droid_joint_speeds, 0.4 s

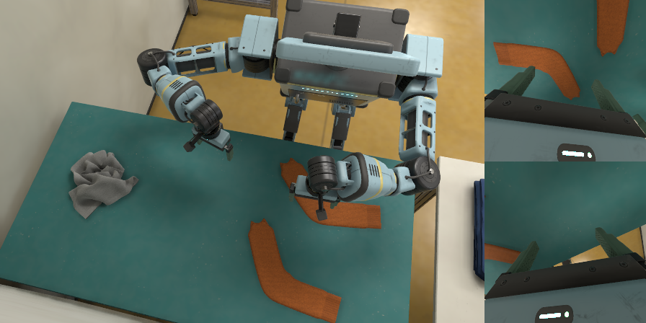R joints 106 76 -62 133 98 -103 76, 363 -336 964, 0 1 -100, -34 -94 -1, 110. L joints 114 7 -64 86 82 -115 76, 499 -1 1009, 0 0 -100, 0 -100 0, 110. Torso joints 378. Base. Camera 901 -79 2106, -40 -12 -91, -21 98 -4

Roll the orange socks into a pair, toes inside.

[-0.03, -0.50, -0.13, -0.28, -0.23, -0.02, 0.60, 0.17, 0.19, 0.26, -0.50, -0.10, -0.05, 0.59, -0.40, 0.17, 0.000, 0.000, 0.000, 0.000]
